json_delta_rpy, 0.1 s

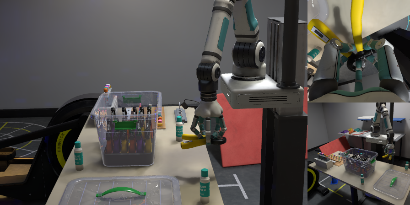R 264 315 144, -2 0 -100, -99 -15 2, 36, tips 0 -26 144, 29 -8 144, 18 22 144, -14 19 143, -34 -11 146. Base. Camera 449 1919 718, 1 -97 -26, -100 0 -3

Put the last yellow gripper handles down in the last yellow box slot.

{"arm": {"position": {"x": -0.3, "y": 0.0, "z": -17.9}, "grip": 0.14}}
